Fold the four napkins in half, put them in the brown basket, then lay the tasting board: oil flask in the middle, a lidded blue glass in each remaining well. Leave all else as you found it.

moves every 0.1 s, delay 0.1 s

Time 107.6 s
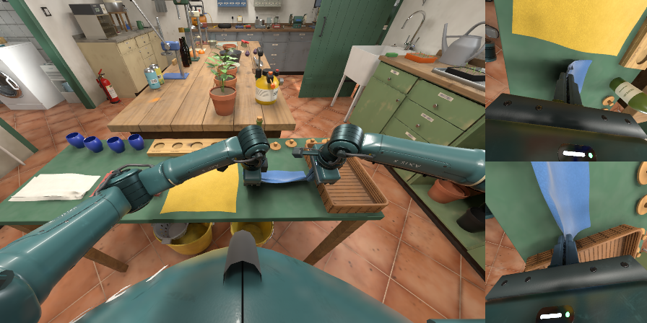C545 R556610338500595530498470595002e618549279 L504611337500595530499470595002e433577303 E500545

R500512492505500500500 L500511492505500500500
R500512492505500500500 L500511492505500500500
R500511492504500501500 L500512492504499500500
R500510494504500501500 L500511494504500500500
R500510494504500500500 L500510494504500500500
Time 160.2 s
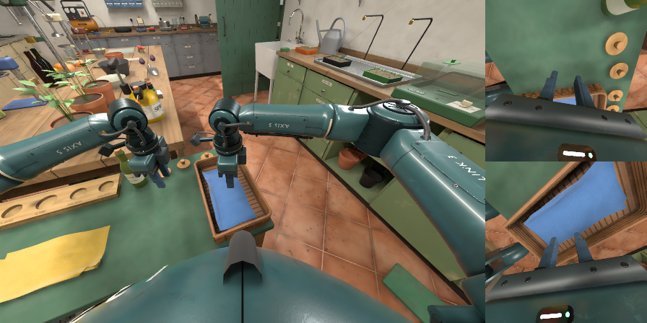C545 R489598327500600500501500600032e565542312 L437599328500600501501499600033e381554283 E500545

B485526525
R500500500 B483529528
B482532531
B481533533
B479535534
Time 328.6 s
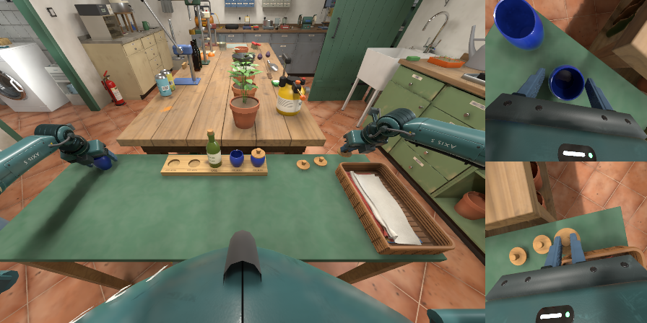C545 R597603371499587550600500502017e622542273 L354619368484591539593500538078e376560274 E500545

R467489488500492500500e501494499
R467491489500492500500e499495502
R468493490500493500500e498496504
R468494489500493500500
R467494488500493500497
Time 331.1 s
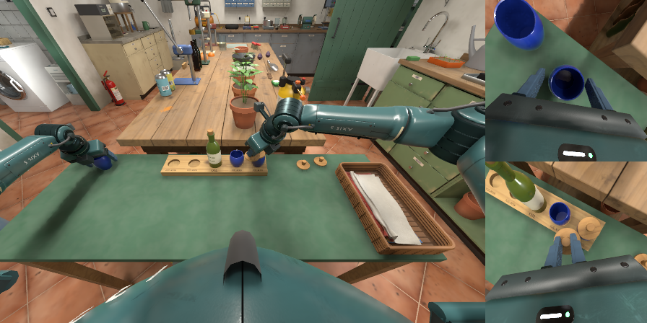C545 R503594357467587537574499567017e588540305 L354619368484591539593500538078e376560274 E500545

R480506518500495500500
R483505517500496501500
R486505514500497501500
R491505511501498500500
R494505509
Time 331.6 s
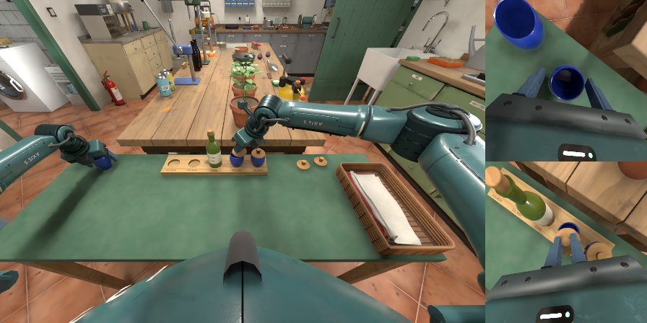C545 R493597365463587534568500573017e578542309 L354619368484591539593500538078e376560274 E500545

R496504507
R497503504
R499501502500500500497
hold
hold
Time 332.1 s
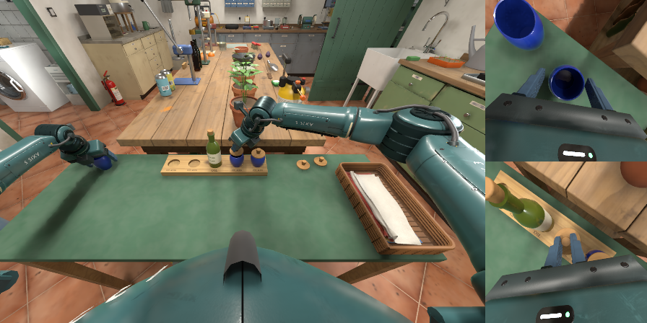C545 R492599368463586534568500573017e575543310 L354619368484591539593500538078e376560274 E500545

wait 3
R500501500500500500497
R500502500500500500497
R500503500500500500497
R500504500500500500497
R500504500500500500497
R500503500500500500497
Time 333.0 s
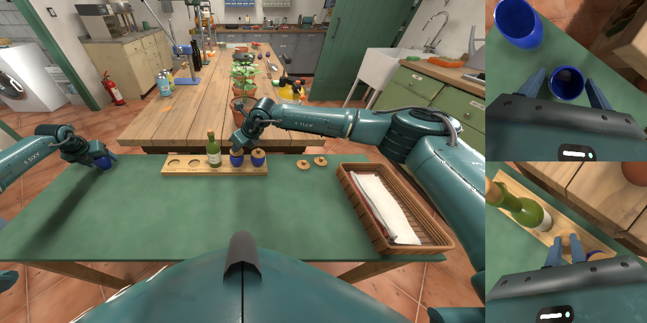C545 R492600368463586534568500573017e575544310 L354619368484591539593500538078e376560274 E500545

R500503500500500500497
R500504500500500500497
R500504500500500500497
R500504500500500500497
R500503500500500500497
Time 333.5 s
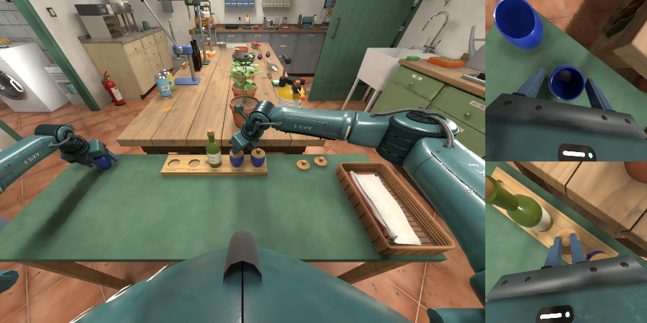C545 R492602368463586534568500573017e575545309 L354619368484591539593500538078e376560274 E500545

R500503500
hold
R500500500
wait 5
R500500500500500500519 L500500500500500500497
L500500500500500500497
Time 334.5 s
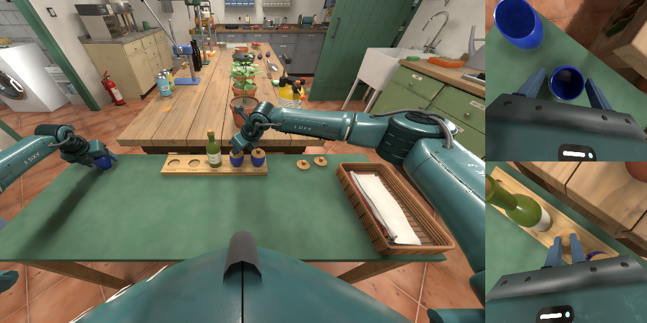C545 R492602368463586534568500573023e575545310 L354619368484591539593500538075e376560274 E500545

L500500500500500500497
hold
L500500500500500500497
hold
L500500500500500500497
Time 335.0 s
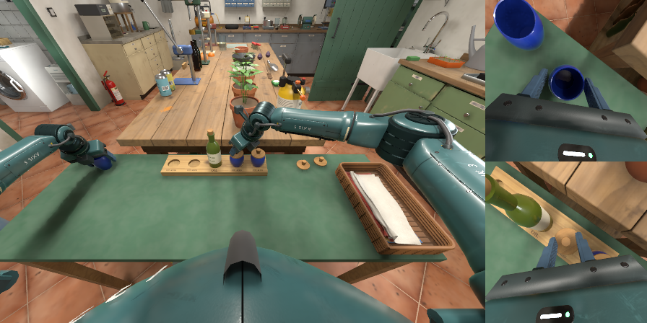C545 R492602368463586534568500573036e575545309 L354619368484591539593500538070e376560274 E500545

hold
L500500500500500500497
hold
L500500500500500500497
hold
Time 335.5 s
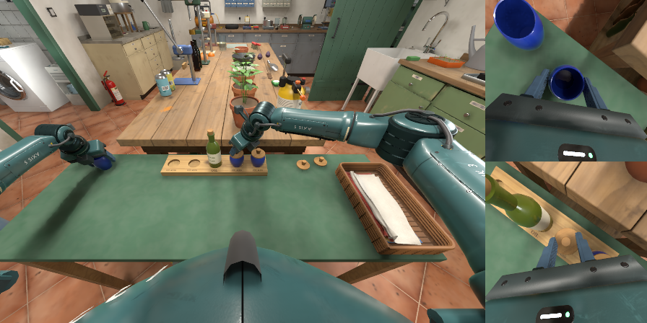C545 R492602368463586534568500573036e575545309 L354619368484591539593500538061e376560274 E500545

L500500500500500500497
hold
L500500500500500500497
hold
L500500500500500500497
L500500500500500500497
L500500500500500500497
L500500500500500500497
L500500500500500500497
L500500500500500500497
L500500500500500500497
L500500500500500500497
L500500500500500500497
R500500499 L500499500500500500497
R501498499 L500498500500500500497
R501495499 L500495500500500500497
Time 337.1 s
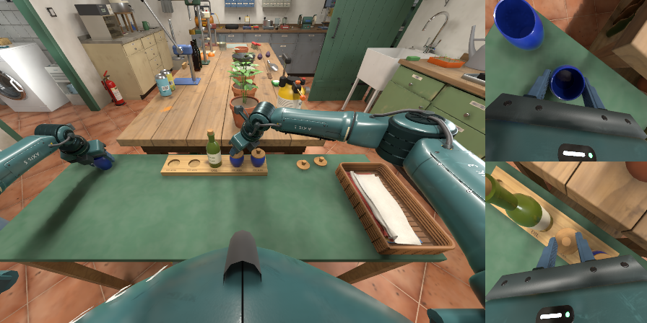C545 R492602368463586534568500573036e575545309 L354619368484591539593500538058e376560274 E500545

R502492498 L500490500500500500497
R503489497 L500487500500500500497
R504487496 L500485500500500500497
R506487495500501500500 L501485500500501500497
R511489494500503500500 L504487499500504500497
